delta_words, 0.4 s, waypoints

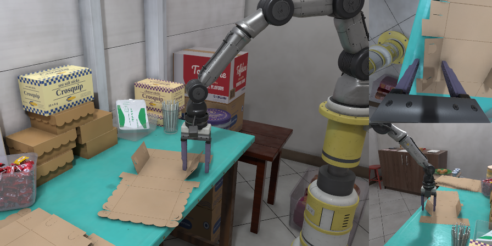R 38 496 877, 1 100 0, -98 1 22, 56. Camera 510, 0 37 93, 100 -1 0

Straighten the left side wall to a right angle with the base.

R left 30 down 3 near 13 tipaway 0 open 1
